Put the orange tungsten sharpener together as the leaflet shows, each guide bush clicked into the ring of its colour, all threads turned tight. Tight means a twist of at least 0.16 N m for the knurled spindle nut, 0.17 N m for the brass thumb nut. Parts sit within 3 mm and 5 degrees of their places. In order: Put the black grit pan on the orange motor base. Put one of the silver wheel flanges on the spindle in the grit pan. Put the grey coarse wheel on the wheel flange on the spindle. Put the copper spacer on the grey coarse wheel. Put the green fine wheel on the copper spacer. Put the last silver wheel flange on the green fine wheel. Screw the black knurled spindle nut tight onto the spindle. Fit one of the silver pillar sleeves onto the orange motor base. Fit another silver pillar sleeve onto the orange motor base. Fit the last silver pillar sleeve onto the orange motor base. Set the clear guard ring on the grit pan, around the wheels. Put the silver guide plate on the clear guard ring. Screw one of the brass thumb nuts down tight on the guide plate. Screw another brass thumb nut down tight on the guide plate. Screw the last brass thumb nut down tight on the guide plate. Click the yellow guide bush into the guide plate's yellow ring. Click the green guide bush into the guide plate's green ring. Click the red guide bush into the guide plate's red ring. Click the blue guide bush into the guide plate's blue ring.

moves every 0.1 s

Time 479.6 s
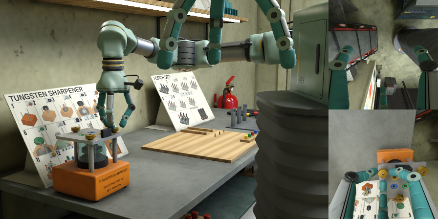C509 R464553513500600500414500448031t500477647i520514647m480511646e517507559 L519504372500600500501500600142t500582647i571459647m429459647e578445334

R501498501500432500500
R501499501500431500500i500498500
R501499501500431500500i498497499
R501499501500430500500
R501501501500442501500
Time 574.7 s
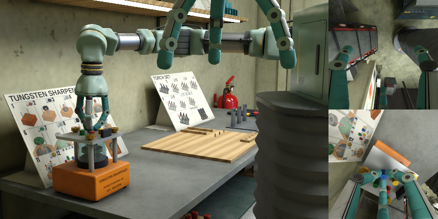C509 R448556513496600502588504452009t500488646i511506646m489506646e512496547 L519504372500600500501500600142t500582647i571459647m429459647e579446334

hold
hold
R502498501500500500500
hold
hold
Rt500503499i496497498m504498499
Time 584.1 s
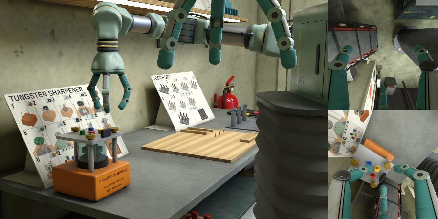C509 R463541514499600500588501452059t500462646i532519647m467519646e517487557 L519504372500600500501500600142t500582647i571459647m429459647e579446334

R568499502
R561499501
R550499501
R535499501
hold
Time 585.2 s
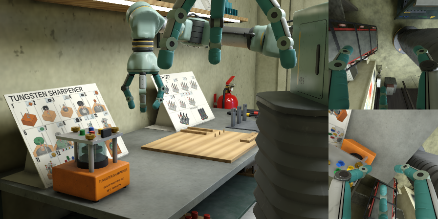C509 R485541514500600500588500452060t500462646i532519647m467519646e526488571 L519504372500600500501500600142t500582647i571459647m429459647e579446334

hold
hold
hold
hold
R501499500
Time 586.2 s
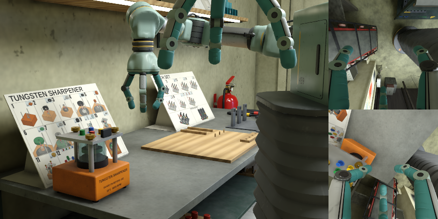C509 R485541514500600500588500452060t500462646i532519647m467519646e526488571 L519504372500600500501500600142t500582647i571459647m429459647e579446334

done
